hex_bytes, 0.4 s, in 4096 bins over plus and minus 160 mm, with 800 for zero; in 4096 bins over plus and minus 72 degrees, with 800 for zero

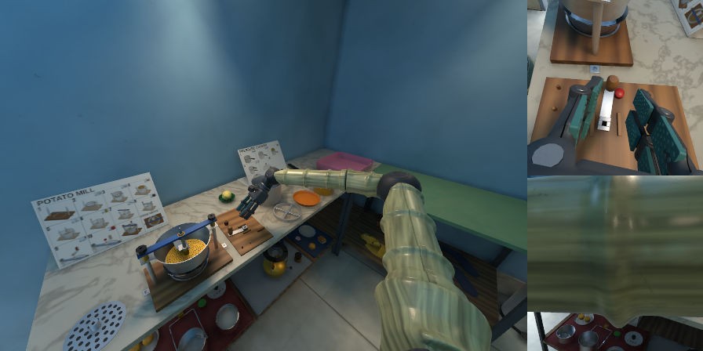R -100 548 697, -64 71 -28, -41 0 91, 42. Camera 674, 0 45 90, 100 0 0

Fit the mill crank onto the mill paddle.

6E682D84F84B8327AFA0F
